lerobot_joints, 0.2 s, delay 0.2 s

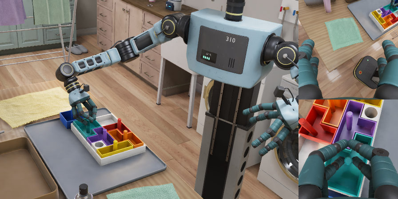R joints 2 53 2 75 95 -93 -12, 402 -397 945, 3 68 -73, 100 -4 1, 0, tips 19 -7 130, 19 6 130, -19 14 131, -19 -14 131. L joints 12 56 17 113 -80 91 -114, 452 289 1207, 34 -66 -67, -80 -58 16, 112, tips 19 66 131, 19 -66 131, -19 -66 131, -19 66 131. Torso joints 825. Base. Camera 1326 548 1719, -73 -52 -45, -60 79 6
{"right_j1.pos": 2.2, "right_j2.pos": 53.2, "right_j3.pos": 2.1, "right_j4.pos": 75.2, "right_j5.pos": 95.3, "right_j6.pos": -93.2, "right_j7.pos": -11.8, "right_grip.pos": 0, "right_thumb_x.pos": 18.6, "right_thumb_y.pos": -6.9, "right_thumb_z.pos": 130.0, "right_index_x.pos": 18.6, "right_index_y.pos": 6.5, "right_index_z.pos": 130.2, "right_middle_x.pos": -18.6, "right_middle_y.pos": 14.1, "right_middle_z.pos": 131.0, "right_ring_x.pos": -18.6, "right_ring_y.pos": -13.5, "right_ring_z.pos": 131.0, "left_j1.pos": 12.2, "left_j2.pos": 56.4, "left_j3.pos": 16.5, "left_j4.pos": 113.4, "left_j5.pos": -80.1, "left_j6.pos": 91.2, "left_j7.pos": -114.2, "left_grip.pos": 100, "left_thumb_x.pos": 18.6, "left_thumb_y.pos": 66.1, "left_thumb_z.pos": 131.0, "left_index_x.pos": 18.6, "left_index_y.pos": -66.1, "left_index_z.pos": 131.0, "left_middle_x.pos": -18.6, "left_middle_y.pos": -66.1, "left_middle_z.pos": 131.0, "left_ring_x.pos": -18.6, "left_ring_y.pos": 66.2, "left_ring_z.pos": 131.0, "t1.pos": 825.3, "forward.pos": 0.0, "left.pos": 0.0, "turn_left.pos": 0.0}

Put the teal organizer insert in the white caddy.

{"right_j1.pos": 2.3, "right_j2.pos": 53.1, "right_j3.pos": 1.9, "right_j4.pos": 74.9, "right_j5.pos": 95.1, "right_j6.pos": -93.1, "right_j7.pos": -12.0, "right_grip.pos": 10, "right_thumb_x.pos": 18.6, "right_thumb_y.pos": -15.9, "right_thumb_z.pos": 131.0, "right_index_x.pos": 18.6, "right_index_y.pos": 15.5, "right_index_z.pos": 131.2, "right_middle_x.pos": -18.6, "right_middle_y.pos": 17.1, "right_middle_z.pos": 131.0, "right_ring_x.pos": -18.6, "right_ring_y.pos": -16.5, "right_ring_z.pos": 131.0, "left_j1.pos": 12.2, "left_j2.pos": 56.4, "left_j3.pos": 16.5, "left_j4.pos": 113.4, "left_j5.pos": -80.1, "left_j6.pos": 91.2, "left_j7.pos": -114.2, "left_grip.pos": 100, "left_thumb_x.pos": 18.6, "left_thumb_y.pos": 66.1, "left_thumb_z.pos": 131.0, "left_index_x.pos": 18.6, "left_index_y.pos": -66.2, "left_index_z.pos": 131.0, "left_middle_x.pos": -18.6, "left_middle_y.pos": -66.2, "left_middle_z.pos": 131.0, "left_ring_x.pos": -18.6, "left_ring_y.pos": 66.2, "left_ring_z.pos": 131.0, "t1.pos": 825.3, "forward.pos": 0.0, "left.pos": -0.1, "turn_left.pos": 0.0}
